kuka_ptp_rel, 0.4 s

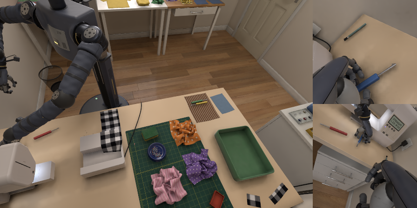R joints 46 73 -70 129 49 -47 29, 420 -221 880, 0 0 -100, 82 57 0, 15, tips 17 26 106, 18 68 108, 7 44 75, -10 40 66, -21 39 59. L joints 68 11 -102 46 102 -28 -25, 656 27 745, 0 0 -100, -63 77 0, 15, tips 17 -26 106, 17 -68 107, 6 -44 74, -10 -40 66, -22 -39 59. Torso joints 708. Base. Camera 562 821 1677, -54 -23 -81, -49 87 8

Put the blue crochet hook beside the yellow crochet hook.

R: PTP_REL {A1 -0.01, A2 0.04, A3 0.00, A4 0.07, A5 -0.05, A6 0.00, A7 0.05}
R: GRIP(15.7)
L: PTP_REL {A1 0.21, A2 0.09, A3 -0.19, A4 0.38, A5 -0.25, A6 0.05, A7 0.53}
L: GRIP(6.6)
L: SET_thumb({thumb_x 0.0, thumb_y -2.6, thumb_z -0.2})
L: SET_index({index_x 0.2, index_y 5.2, index_z -0.3})
